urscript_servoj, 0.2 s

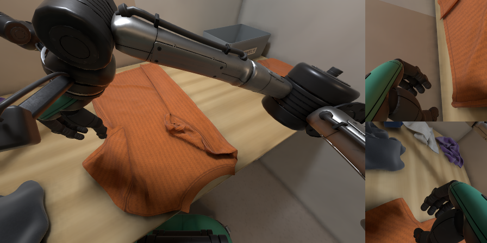R joints 100 5 -70 107 77 -73 12, 357 201 124, 7 3 -100, 4 100 3, 32, tips 15 24 124, 21 70 125, 4 71 125, -13 71 122, -27 73 109. L joints 108 68 -84 88 65 -51 -13, 694 421 108, 33 45 -83, -86 50 -7, 34, tips 15 -23 124, 21 -71 125, 4 -71 126, -13 -72 122, -28 -74 109. Torso joints 124. Base. Head 0 34. Camera 213 0 348, 62 0 -78, 0 -100 0
servoj([1.7510, 0.0816, -1.2223, 1.8716, 1.3495, -1.2782, 0.2059]) # right
rq_move(170) # right
set_thumb([0.015, 0.024, 0.124]) # right
set_index([0.021, 0.070, 0.125]) # right
set_middle([0.004, 0.071, 0.125]) # right
set_ring([-0.013, 0.071, 0.122]) # right
set_little([-0.027, 0.073, 0.109]) # right
servoj([1.8843, 1.1866, -1.4632, 1.5376, 1.1404, -0.8882, -0.2260]) # left
rq_move(166) # left
set_thumb([0.015, -0.023, 0.124]) # left
set_index([0.021, -0.071, 0.125]) # left
set_middle([0.004, -0.071, 0.126]) # left
set_ring([-0.013, -0.072, 0.122]) # left
set_little([-0.028, -0.074, 0.109]) # left
set_torso([0.124])
set_base([0.000, 0.000, 0.0000])
set_head([0.0002, 0.6018])

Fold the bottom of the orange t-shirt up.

servoj([1.7340, -0.0084, -1.2732, 1.8008, 1.3343, -1.2097, 0.0997]) # right
set_thumb([0.015, 0.023, 0.124]) # right
servoj([1.8515, 1.1794, -1.4698, 1.4845, 1.1478, -0.8266, -0.2781]) # left
rq_move(165) # left
set_index([0.021, -0.072, 0.125]) # left
set_base([0.000, 0.000, -0.0001])
set_head([0.0031, 0.6008])
